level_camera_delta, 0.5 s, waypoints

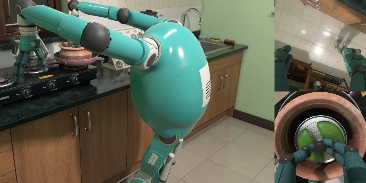R -363 422 1853, 0 100 0, -95 0 -32, 18, tips 0 -19 145, 12 15 146, -12 18 147. L -383 362 1107, 0 100 0, 39 0 92, 126, tips 0 75 145, 12 -74 147, -12 -74 147. Base. Camera 661, 1 36 93, 100 -3 0

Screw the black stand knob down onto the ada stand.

R499500499501625500485t500515494i500490495m500486495 L500500500 B500500500
